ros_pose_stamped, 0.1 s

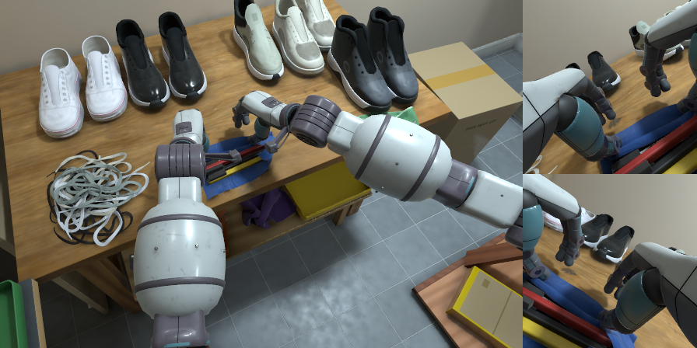R 867 -18 801, 31 19 -93, 93 13 33, 31, tips 21 32 154, 30 84 155, 6 83 154. L 875 105 803, 31 -19 -93, -93 14 -33, 31, tips 22 -32 153, 30 -83 155, 6 -83 154. Base. Camera 310 221 1495, 50 -25 -83, -43 -90 1
right_pose: {position: {x: 0.8669, y: -0.0176, z: 0.8006}, orientation: {x: 0.636, y: 0.750, z: 0.173, w: 0.057}}
right_gripper: {position: 0.0308}
right_thumb: {thumb_x: 0.0212, thumb_y: 0.0321, thumb_z: 0.1538}
right_index: {index_x: 0.0301, index_y: 0.0837, index_z: 0.1545}
right_middle: {middle_x: 0.0057, middle_y: 0.0830, middle_z: 0.1545}
left_pose: {position: {x: 0.8752, y: 0.1054, z: 0.8029}, orientation: {x: -0.633, y: 0.752, z: -0.173, w: 0.057}}
left_gripper: {position: 0.0307}
left_thumb: {thumb_x: 0.0217, thumb_y: -0.0323, thumb_z: 0.1530}
left_index: {index_x: 0.0297, index_y: -0.0834, index_z: 0.1547}
left_middle: {middle_x: 0.0060, middle_y: -0.0834, middle_z: 0.1542}
base: {forward: 0.0000, left: 0.0000, turn_left: 0.000}

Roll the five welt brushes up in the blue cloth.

right_pose: {position: {x: 0.8788, y: -0.0165, z: 0.7907}, orientation: {x: 0.636, y: 0.750, z: 0.173, w: 0.058}}
right_gripper: {position: 0.0326}
right_thumb: {thumb_x: 0.0211, thumb_y: 0.0305, thumb_z: 0.1538}
right_index: {index_x: 0.0301, index_y: 0.0839, index_z: 0.1546}
right_middle: {middle_x: 0.0057, middle_y: 0.0837, middle_z: 0.1545}
left_pose: {position: {x: 0.8855, y: 0.1057, z: 0.7884}, orientation: {x: -0.633, y: 0.752, z: -0.173, w: 0.060}}
left_gripper: {position: 0.0346}
left_thumb: {thumb_x: 0.0214, thumb_y: -0.0280, thumb_z: 0.1542}
left_index: {index_x: 0.0297, index_y: -0.0828, index_z: 0.1549}
left_middle: {middle_x: 0.0060, middle_y: -0.0830, middle_z: 0.1543}
base: {forward: 0.0001, left: 0.0000, turn_left: 0.000}
